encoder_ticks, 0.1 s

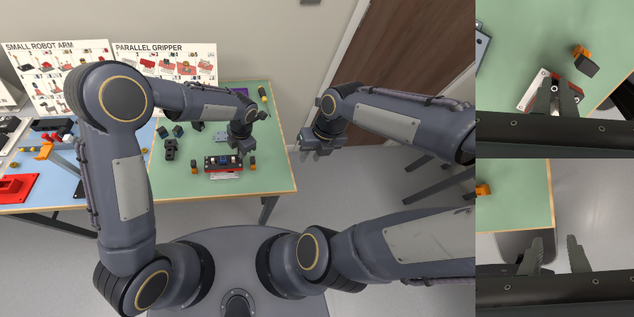R joints 14 1 18 120 -23 62 15, 337 -249 172, 0 0 -100, 0 -100 0, 32. L joints -30 47 7 93 -26 55 -9, 428 -45 79, 0 0 -100, -88 -47 0, 9. Torso joints 431. Base. Head -4 58. Camera 41 -6 670, 53 -4 -85, -7 -100 0
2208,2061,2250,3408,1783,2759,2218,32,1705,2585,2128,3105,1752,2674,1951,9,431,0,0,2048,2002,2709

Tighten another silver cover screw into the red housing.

2208,2061,2250,3408,1782,2759,2218,32,1704,2584,2127,3107,1750,2672,1952,19,431,0,0,2048,2001,2709
